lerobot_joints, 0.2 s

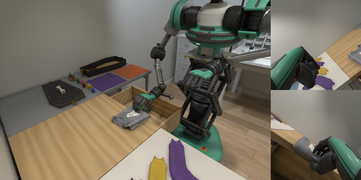R joints 17 28 -57 83 -75 -48 115, 535 -117 769, 74 0 -67, 67 1 74, 30, tips 15 25 124, 21 70 125, 4 70 125, -12 70 122, -28 71 109. L joints 92 58 -122 134 -16 -66 108, 469 117 964, 57 -10 -82, -80 14 -58, 0, tips 21 -44 80, 17 -47 124, 6 -44 74, -10 -40 66, -23 -38 60. Torso joints 304. Base. Camera 1037 405 1330, -58 -64 -50, -72 69 -5
{"right_j1.pos": 17.3, "right_j2.pos": 28.3, "right_j3.pos": -57.4, "right_j4.pos": 82.7, "right_j5.pos": -75.1, "right_j6.pos": -47.9, "right_j7.pos": 114.5, "right_grip.pos": 32, "right_thumb_x.pos": 15.2, "right_thumb_y.pos": 24.8, "right_thumb_z.pos": 124.1, "right_index_x.pos": 20.9, "right_index_y.pos": 69.6, "right_index_z.pos": 125.3, "right_middle_x.pos": 4.2, "right_middle_y.pos": 70.5, "right_middle_z.pos": 125.4, "right_ring_x.pos": -12.4, "right_ring_y.pos": 69.5, "right_ring_z.pos": 122.0, "right_little_x.pos": -27.8, "right_little_y.pos": 70.9, "right_little_z.pos": 109.1, "left_j1.pos": 91.5, "left_j2.pos": 58.1, "left_j3.pos": -121.8, "left_j4.pos": 133.5, "left_j5.pos": -15.6, "left_j6.pos": -66.3, "left_j7.pos": 107.6, "left_grip.pos": 0, "left_thumb_x.pos": 20.9, "left_thumb_y.pos": -44.2, "left_thumb_z.pos": 80.4, "left_index_x.pos": 17.3, "left_index_y.pos": -47.0, "left_index_z.pos": 124.3, "left_middle_x.pos": 6.0, "left_middle_y.pos": -43.6, "left_middle_z.pos": 74.1, "left_ring_x.pos": -10.0, "left_ring_y.pos": -40.1, "left_ring_z.pos": 66.3, "left_little_x.pos": -22.5, "left_little_y.pos": -38.4, "left_little_z.pos": 59.9, "t1.pos": 303.7, "forward.pos": 0.0, "left.pos": 0.0, "turn_left.pos": 0.0}

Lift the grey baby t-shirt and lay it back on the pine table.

{"right_j1.pos": 17.5, "right_j2.pos": 28.1, "right_j3.pos": -57.4, "right_j4.pos": 82.4, "right_j5.pos": -75.1, "right_j6.pos": -47.8, "right_j7.pos": 114.6, "right_grip.pos": 14, "right_thumb_x.pos": 15.3, "right_thumb_y.pos": 31.8, "right_thumb_z.pos": 124.1, "right_index_x.pos": 20.9, "right_index_y.pos": 60.9, "right_index_z.pos": 125.2, "right_middle_x.pos": 4.2, "right_middle_y.pos": 61.4, "right_middle_z.pos": 125.2, "right_ring_x.pos": -12.4, "right_ring_y.pos": 63.8, "right_ring_z.pos": 121.9, "right_little_x.pos": -27.8, "right_little_y.pos": 64.4, "right_little_z.pos": 109.1, "left_j1.pos": 91.5, "left_j2.pos": 58.1, "left_j3.pos": -121.8, "left_j4.pos": 133.5, "left_j5.pos": -15.6, "left_j6.pos": -66.3, "left_j7.pos": 107.6, "left_grip.pos": 0, "left_thumb_x.pos": 20.9, "left_thumb_y.pos": -44.4, "left_thumb_z.pos": 80.4, "left_index_x.pos": 16.8, "left_index_y.pos": -47.7, "left_index_z.pos": 124.5, "left_middle_x.pos": 6.0, "left_middle_y.pos": -43.3, "left_middle_z.pos": 74.8, "left_ring_x.pos": -10.0, "left_ring_y.pos": -39.7, "left_ring_z.pos": 67.1, "left_little_x.pos": -22.4, "left_little_y.pos": -38.5, "left_little_z.pos": 60.1, "t1.pos": 303.7, "forward.pos": 0.0, "left.pos": 0.0, "turn_left.pos": 0.0}
